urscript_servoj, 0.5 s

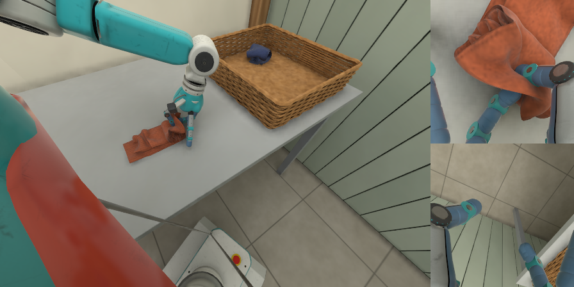R joints 64 60 -66 116 82 -87 16, 403 -239 259, 0 -1 -100, 62 78 0, 60, tips 0 -37 124, 96 0 109, 0 36 123, -92 0 112. L joints 34 44 -62 85 59 -92 12, 339 335 19, -32 22 -92, -77 50 39, 0, tips 0 26 120, 89 0 115, 0 14 104, -89 0 114. Torso joints 579. Base. Head 37 54. Camera 134 44 383, 46 35 -81, 60 -80 0
servoj([1.1212, 1.0499, -1.1517, 2.0172, 1.4277, -1.5235, 0.2823]) # right
rq_move(134) # right
set_thumb([0.000, -0.037, 0.124]) # right
set_index([0.096, 0.000, 0.109]) # right
set_middle([0.000, 0.036, 0.123]) # right
set_ring([-0.092, 0.000, 0.112]) # right
servoj([0.5985, 0.7608, -1.0849, 1.4749, 1.0282, -1.6095, 0.2140]) # left
rq_move(255) # left
set_thumb([0.000, 0.026, 0.120]) # left
set_index([0.089, 0.000, 0.115]) # left
set_middle([0.000, 0.014, 0.104]) # left
set_ring([-0.089, 0.000, 0.114]) # left
set_torso([0.579])
set_base([0.000, 0.000, 0.0000])
set_head([0.6495, 0.9485])

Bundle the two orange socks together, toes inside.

rq_move(135) # right
set_index([0.096, 0.000, 0.108]) # right
set_ring([-0.096, 0.000, 0.108]) # right
servoj([0.6495, 0.6819, -1.1245, 1.3305, 1.0663, -1.7170, 0.1774]) # left
set_thumb([0.000, 0.010, 0.112]) # left
set_index([0.079, 0.000, 0.120]) # left
set_middle([0.000, 0.031, 0.102]) # left
set_ring([-0.077, 0.000, 0.121]) # left
set_base([0.000, 0.000, -0.0002])
